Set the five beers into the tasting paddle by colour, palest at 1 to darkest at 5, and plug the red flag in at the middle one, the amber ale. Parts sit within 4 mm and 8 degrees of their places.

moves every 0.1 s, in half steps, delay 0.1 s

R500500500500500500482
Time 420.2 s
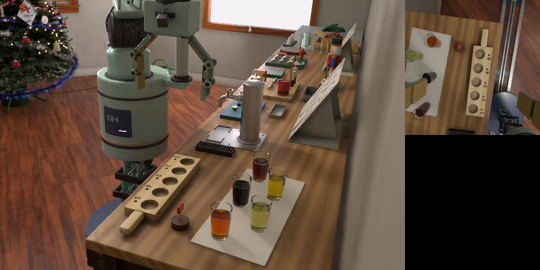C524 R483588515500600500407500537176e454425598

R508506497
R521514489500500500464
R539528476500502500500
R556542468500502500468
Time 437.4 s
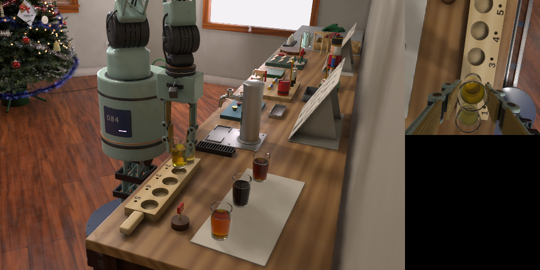C524 R488642545500600500406500535051e474443573

R500528500
R498526502
R500524500
R500522500
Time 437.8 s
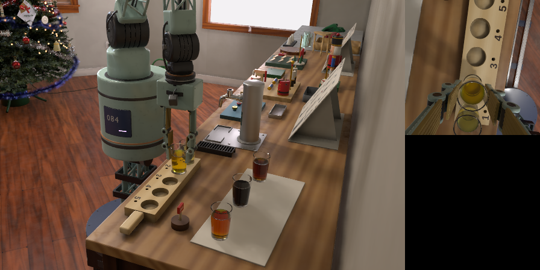C524 R488648545500600500407500535051e477447568

hold
hold
R500500500
hold
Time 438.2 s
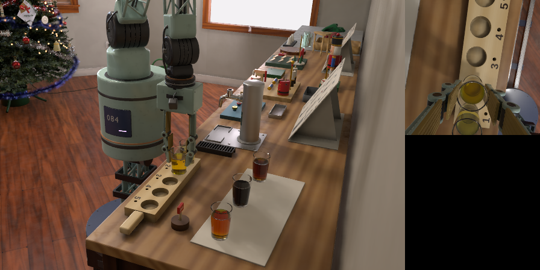C524 R488650545500600500407500535051e478449566

R500500500500500500528
hold
hold
hold
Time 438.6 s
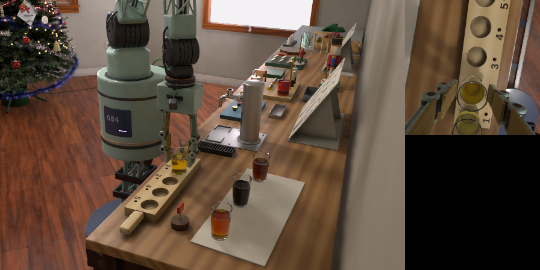C524 R488650545500600500407500535074e478449566

hold
hold
R500498500
R500482500
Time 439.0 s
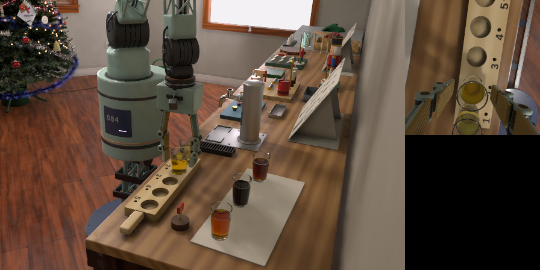C524 R488650545500600500407500535080e478449566

R500460498
R501432496
R505416489
R510422472500502500500
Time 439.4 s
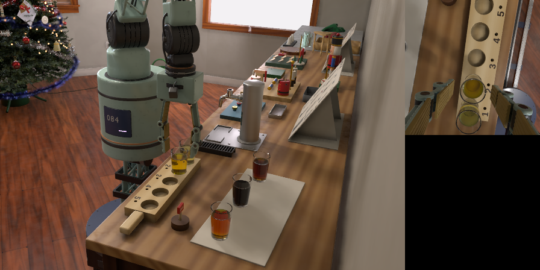C524 R488639544500600499406501535080e474443573

R518444453502504502500
R529474431
R537496414500502500500
R537510404500504500500
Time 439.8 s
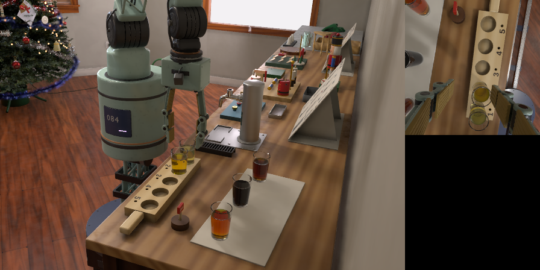C524 R493628533500600500407500537080e470437580

R539512400
R541514400498502498500
R541514400496502499500
R543514397496504499500
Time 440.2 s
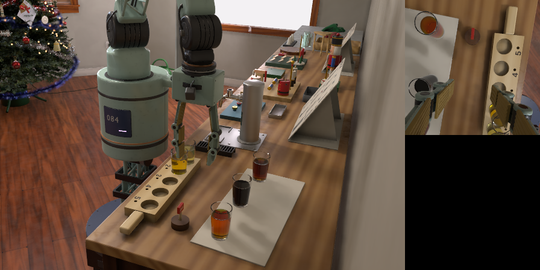C524 R501631511499600502408499539080e475446569

R543514399
R541514400
R541514400494502497500
R539514404494504497500
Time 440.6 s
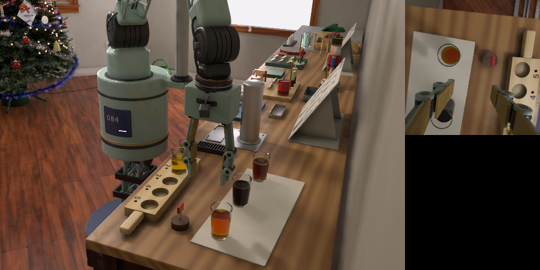C524 R510633489499600502409498541080e479457557

R536512412
R529510433496502499500
R518508457
R509504479
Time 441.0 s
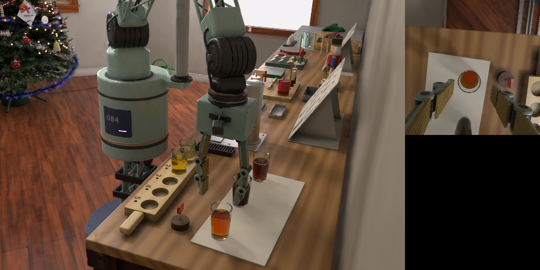C524 R517635472499600502410498543080e483468548

hold
hold
hold
R500516500
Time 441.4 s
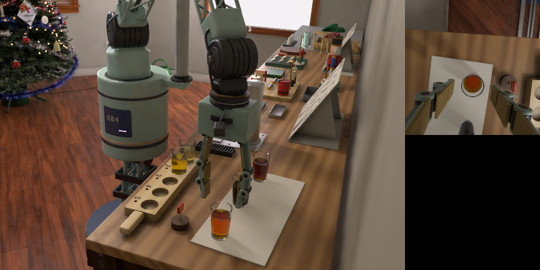C524 R518636470500600500410500543080e483469547

R500536500500500500490
R500556500
R498560500
R498554500
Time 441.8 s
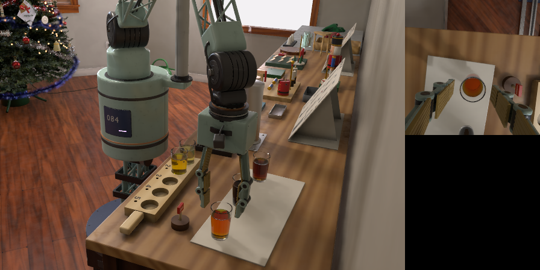C524 R518644471500600501410499543075e485473544

R500538500
R500518500
hold
hold
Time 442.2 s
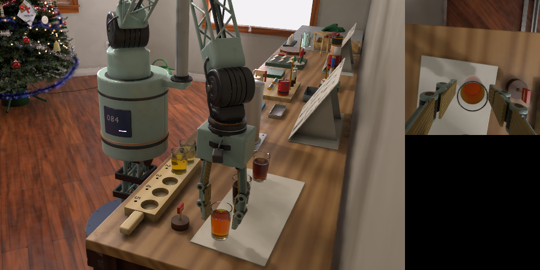C524 R518652470500600501410499543070e486478541

R500498500498500500476
hold
hold
hold
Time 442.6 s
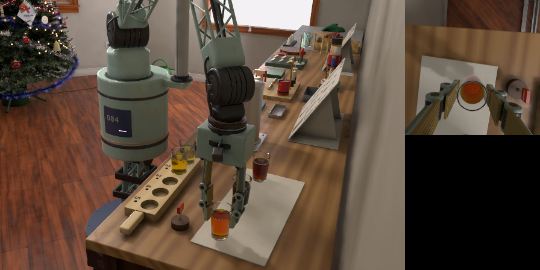C524 R518651470500600500410500543052e486477541

hold
R500500500
R500500500500500500493
hold
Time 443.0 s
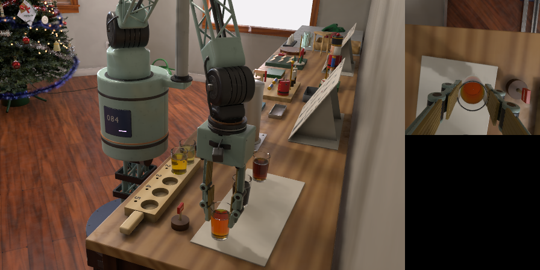C524 R518651470500600500410500543051e486477541

hold
hold
hold
R500482502
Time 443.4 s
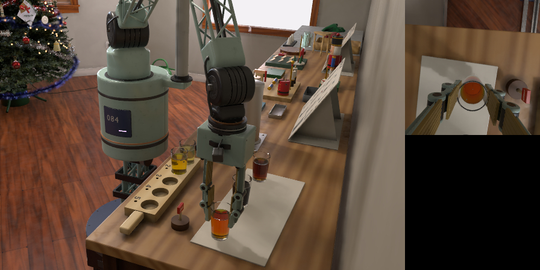C524 R518651470500600500410500543051e486477541

R497464506
R483450526500498500504
R470450548502496500500
R455456571502496500500
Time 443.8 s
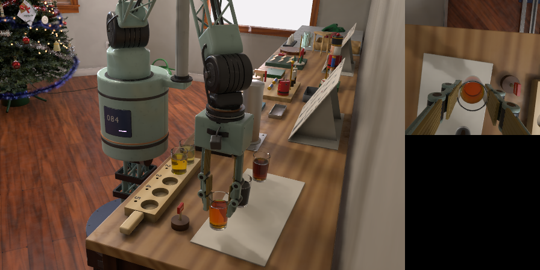C524 R515644474500600499409500542051e484472545

R447470584
R444484590504498501500
R444488590504496501500
R444492590
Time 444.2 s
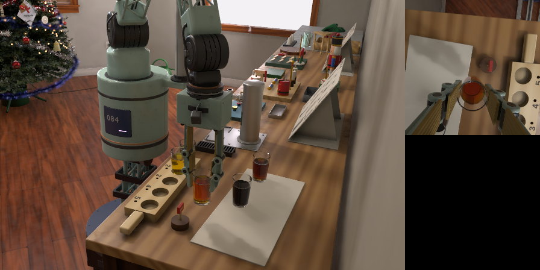C524 R504638493501600498408502540051e477458555

R444496592505498503500
R444498592505496503500
R444500592
R445504588504498501500
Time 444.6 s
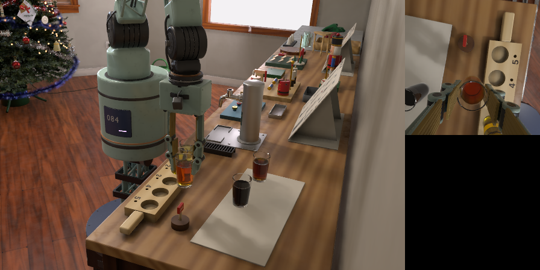C524 R492637513501600498407502537051e471449564

R450510579506496503500
R465516555
R480520531
R492514513
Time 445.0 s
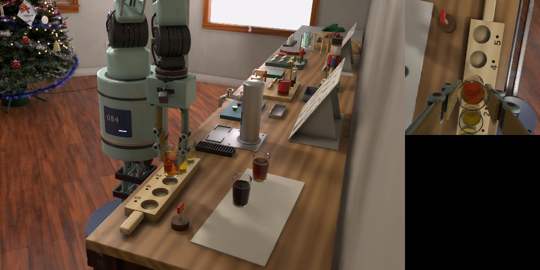C524 R482640528500600499407501536051e467444568

R499504504
R500498500500500500500
hold
hold
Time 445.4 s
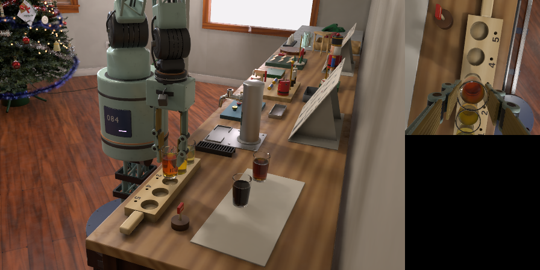C524 R482641529500600500407500536051e468446566

hold
hold
R500512500
R500524500
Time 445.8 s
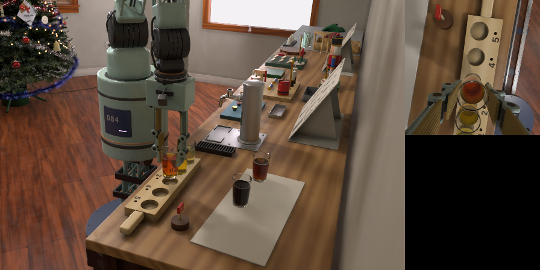C524 R482641529500600500407500536051e468446566

R500528500
R500524502
R500522500
R500522500
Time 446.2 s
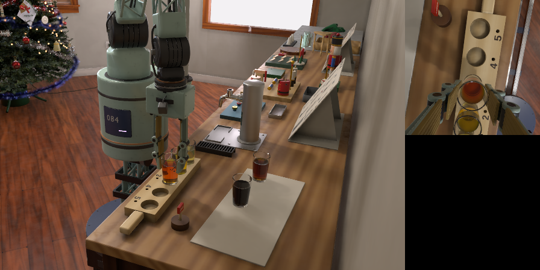C524 R482647529500600500407500536051e469450562

R500514500
hold
hold
R500502500500500500528
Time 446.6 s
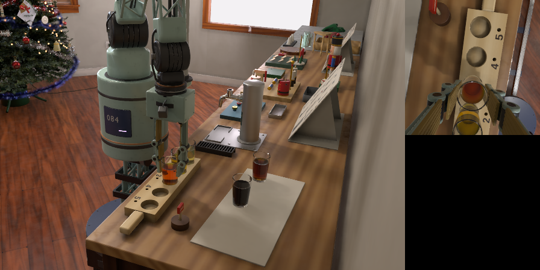C524 R482650529500600500407500536051e470452559

hold
hold
hold
hold
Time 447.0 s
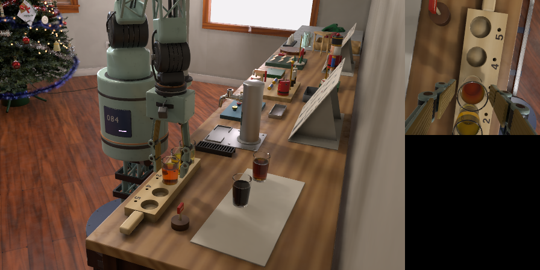C524 R482650529500600500407500536080e470452559

hold
R500496500
R500482500
R500462500
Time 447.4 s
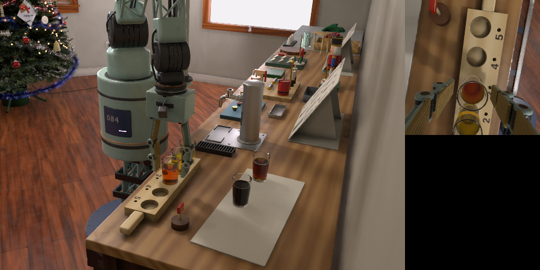C524 R482649529500600500407500536080e470452560

R502436502
R508418503
R521416505500502500500
R537430507
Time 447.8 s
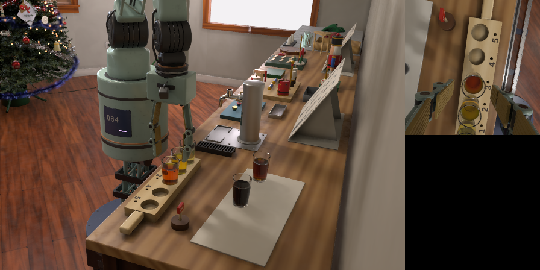C524 R483634529500600499407500536080e467443570

R558458512502502500500
R573486516502502500500
R589506518502502500500
R598514521502504500500
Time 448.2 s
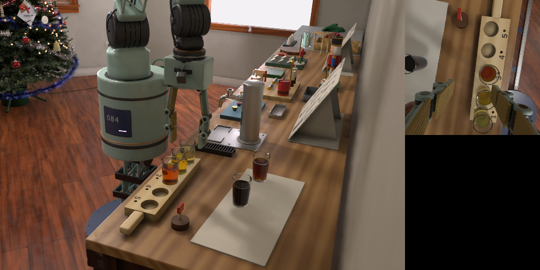C524 R496627532499600499407500538080e471437581

R602518522
R604518522499502496500
R602516524501502496500
R602516524501502496500
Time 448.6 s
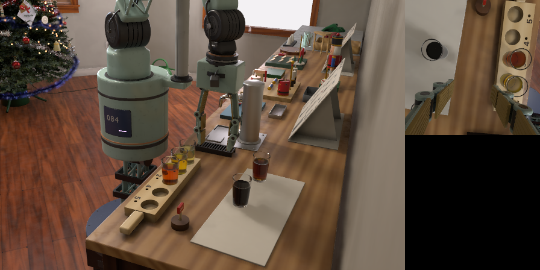C524 R518630537498600499408499540080e486441583

R602518522501502496500
R602518522499502496500
R598518521499504496500
R588514522
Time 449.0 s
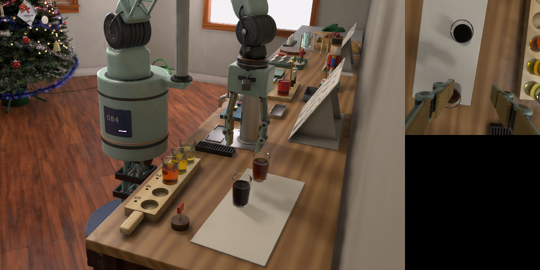C524 R541634542498600499409498542080e500446585

R567510515501502494500
R544508510
R521504503
hold
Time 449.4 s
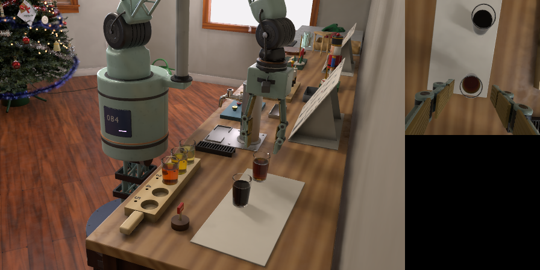C524 R553636545499600500410499543080e509450588

R500500500
hold
R500504500
R498518500
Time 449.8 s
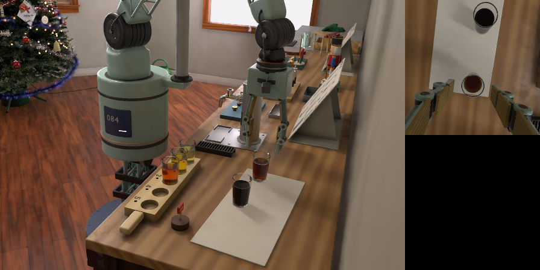C524 R554636545500600500410500543080e509450587

R498534500500500500490
R500552500
R500560500
R500554500
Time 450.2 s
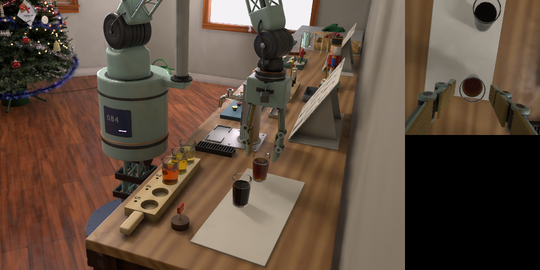C524 R553644545500600500410500543070e512455584

R500538500
R500518500
hold
hold
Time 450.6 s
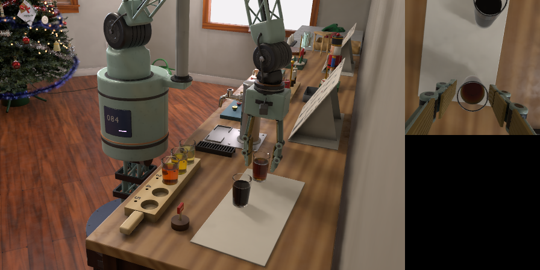C524 R553652545500600500410500543070e517460580

R500500500500500500475
R500500500
hold
hold
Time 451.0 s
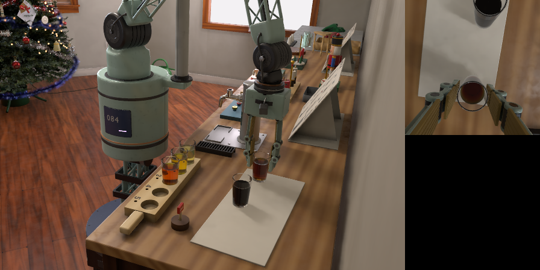C524 R553652545500600500410500543052e517460580

hold
hold
hold
R500500500500500500504
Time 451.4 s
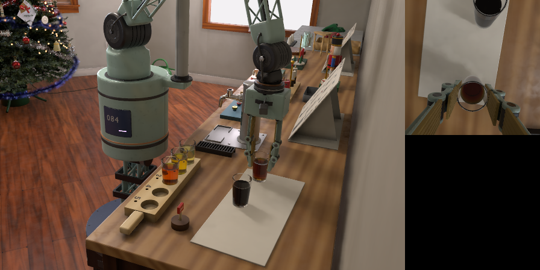C524 R553652545500600500410500543051e517460580

hold
hold
hold
hold
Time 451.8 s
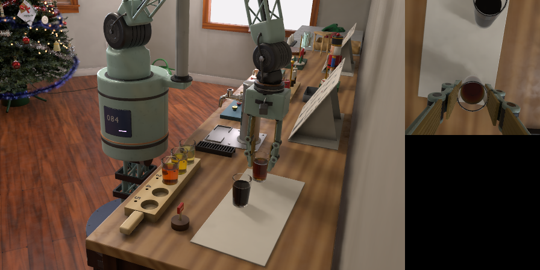C524 R553652545500600500410500543051e517460580

R498482500
R494464497
R472450490500498500500
R449444479
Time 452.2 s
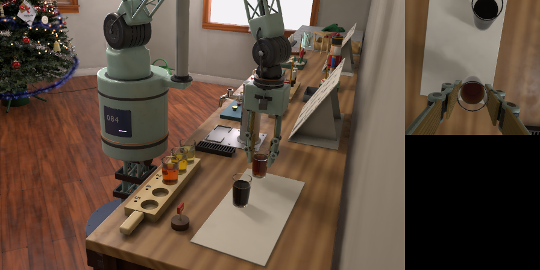C524 R552647544500600500410500543051e515458581

R427446470
R416452465500498500500
R412460462500498502500
R408462462501498504500
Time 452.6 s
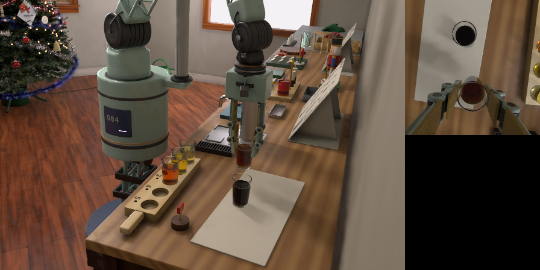C524 R536636538502600500409502541051e500448582

R408466462
R408468462
R408468462499498504500
R408468460
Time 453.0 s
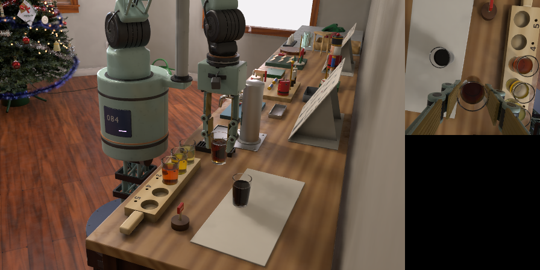C524 R516628529502600500408502540051e484442580

R408466460501498504500
R408466460501498504500
R408468462499498504500
R410472464
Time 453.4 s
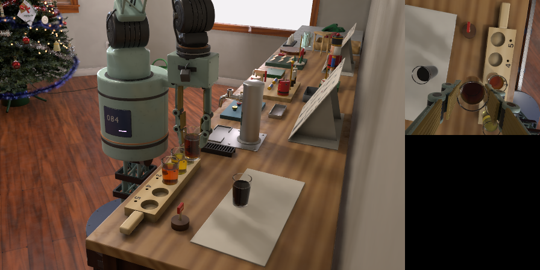C524 R496621521502600501408501539051e470438579

R425486468499498504500
R440504474
R453538480499498504500
R464568485499498504500
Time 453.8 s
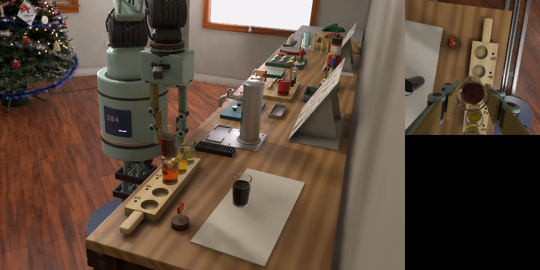C524 R480619514501600501407501537051e459436577

R478586489498498502500
R489586493498498502500
R496568499
R500546500498498500500
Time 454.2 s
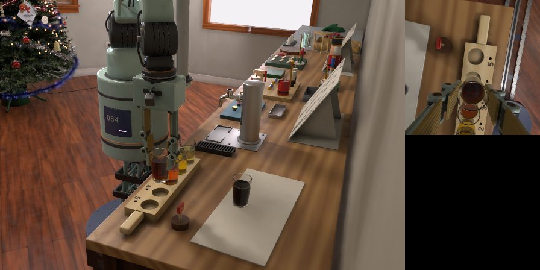C524 R475637512500600501407500536051e460446564

R500520502
hold
hold
hold
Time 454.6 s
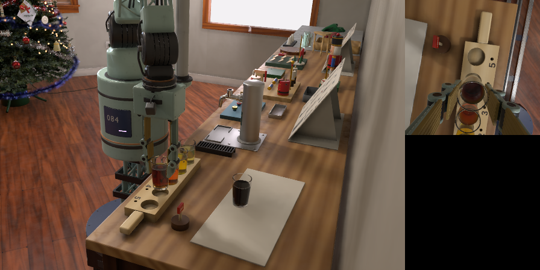C524 R476641513500600500406500535051e462449560

hold
hold
R500512500
R500524498
